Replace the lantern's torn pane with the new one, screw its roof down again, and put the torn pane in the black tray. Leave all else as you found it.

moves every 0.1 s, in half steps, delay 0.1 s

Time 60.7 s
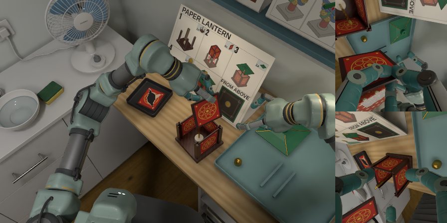C556 R546706382458581541494542410066t500466647i528516647m451528646e597684298 L509684387562579496542472586001t500507646i507497645m491494646e422685384

R621608553464456434500t500502500m509495500e446460599 L465508481529598506500t500486492i484508489m519513487e493468497
R611602557463458441500m510494500 L465508481527600502500t500485491i483509488m520513486
R601590554466460448500m510494500 L465508481526600496500
R582572547472468458500m510494500 L467508483523602493500
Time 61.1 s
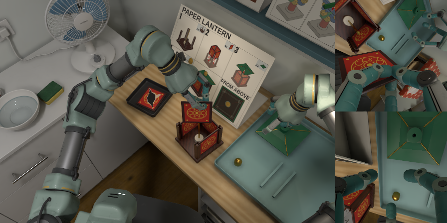C556 R566724389481597517526521406056t500469647i526515647m460523647e591679311 L504686384551583479580463548000t500507646i506498645m491494647e419679384

R562552535477474469500m507496500 L469512482521600489500
R537532521487484480500t500504499i496498498m503498499 L471518484516596488500
Rt500501500i501500500m503499500 L473526484512586486500
Rt500499500m504498500 L478544487506560489500
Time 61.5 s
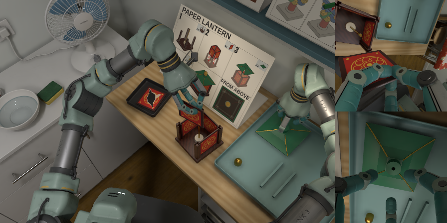C556 R577734395497600501543502410047t500470646i526515647m469518647e582677324 L499688381540584464590456497000t500507646i506498645m491494646e419675383

L484560488503534493500e497544508
R496496499500500498500i501501500 L489570494
L493566497
L496546499
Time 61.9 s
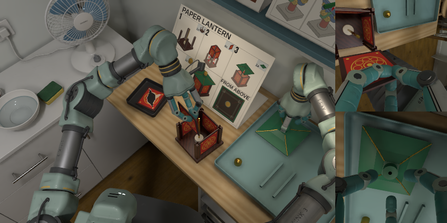C556 R579735396499600500544500410046t500469646i527515647m473516646e581677325 L496696379533584456584453473000t500507646i506498645m491494646e418679384

hold
L497508496
hold
hold
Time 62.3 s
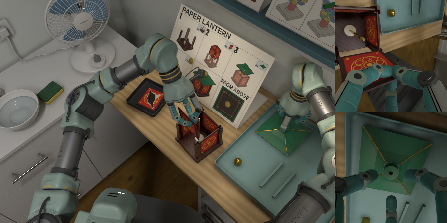C556 R578735396500600500544500410046t500469646i527516647m473516646e581677325 L496702380533584456584453472000t500507646i506498645m491494646e417684385

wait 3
R496498499
R494498499
hold
hold
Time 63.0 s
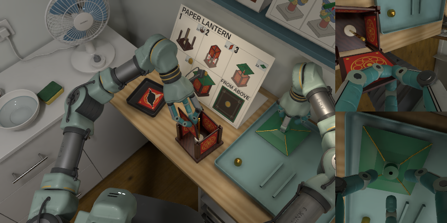C556 R578735396500600500544500410046t500469646i527516647m473516646e581677325 L496702379533584456584453472000t500507646i506498645m491494646e417684385

hold
Lm519514486
hold
L497498496499500504500
L497502494496498513500
L497506492494498517500
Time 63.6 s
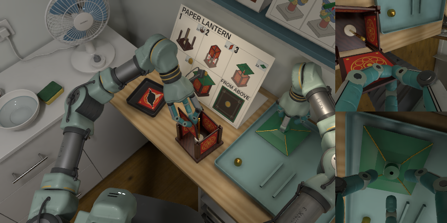C556 R578735396500600500544500410046t500469646i527516647m473516646e581677325 L496702379532584456584453473000t500507646i506498644m491495646e417684385

L497512494
L497514494
L497514496
L495514497
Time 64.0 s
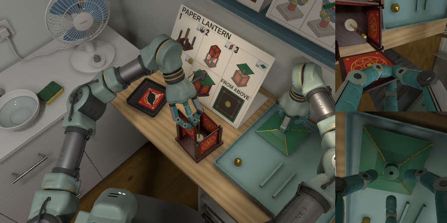C556 R578735396500600500544500410046t500469646i527516647m473516646e581677325 L496704379527585454587459474000t500507646i506498644m491495646e419682384

L496514499
L498512498
hold
hold
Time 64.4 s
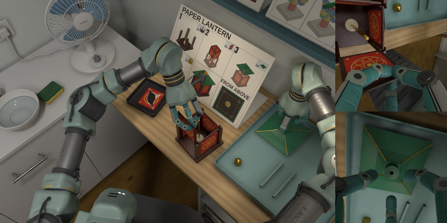C556 R578735396500600500544500410046t500469646i527516647m473516646e581677325 L496706379527585454587459474000t500507646i506498644m491495646e419684385

hold
hold
R499514496 L495516497
R501532496502502500500 L497536496
R501548496 L498554498
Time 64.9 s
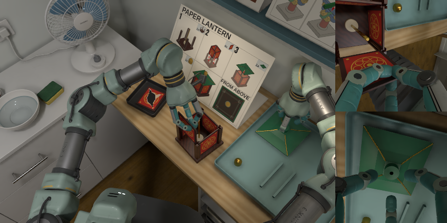C556 R578736396500600500544500410046t500469646i527516647m473516646e581677325 L496708379527585455587459474000t500507646i506498644m491495646e419684385

R500550498 L498562498
R498544498 L498564500
R498532498t500504500i496498500m503498500 L496564499
R497520496t500511500i490494500m510494500 L496564499
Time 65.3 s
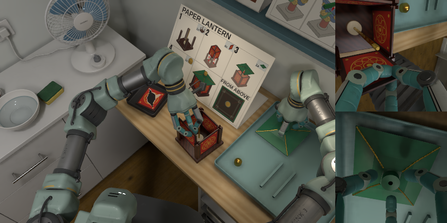C556 R579744396500600500543500410046t500469646i527515647m473516646e582682325 L496717379527585455587459474000t500507646i506498644m491495646e417691385

Rt500511500i490494500m510494500 L497562496
Rt500511500i490494500m510494500 L497550496e502542498
Rt500503499i495497498m504497498 L497536496
Rt500509495i487492492m511494493 L498526498
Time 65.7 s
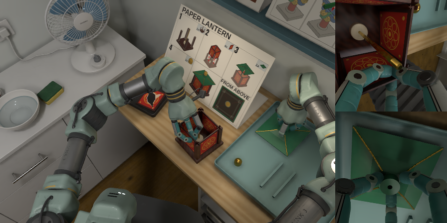C556 R579745396500600501543501410028t500478648i520512648m481511648e582683325 L496727379527585454587459474000t500507646i506498644m491495646e416697385

Rt500515491i481489487m518490488 L498520498
Rt500510495i489494494m511493494
Rt500509496i490494495
hold
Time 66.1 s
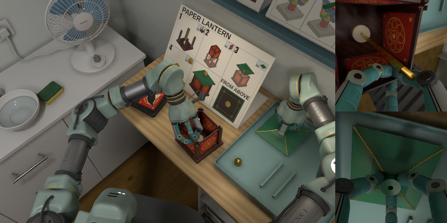C556 R579746396500600501543501410024t500480646i517510645m483510645e582683325 L496729379527585454587458474000t500507646i506498644m491495646e416701385

hold
hold
L498498498
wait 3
L498498498
hold
hold
Lt500486491i484507488
Lt500487492i485506489
R498484498 Lt500495497i493502496m510506495
R498466498i491494496m510492494 Lt500502500i501498500m500500501
R496446499 Lt500503500i503497500m499499500
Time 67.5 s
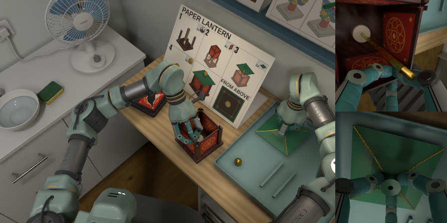C556 R579745396500600500543500410024t500480646i517510645m483510645e582683325 L496729379527585454587459474001t500508646i507498644m490495647e416700385

R495436497500502498500 L497502496t500504500i504497500m498499499
R481430483 Lt500505500i504497501m497498499
R462430463t500510495i489493495m511491494 L497498496t500508500i506495501m495497499
R434432437500502500500t500512495i487492494m513490493 L498480498i505495501m496497500
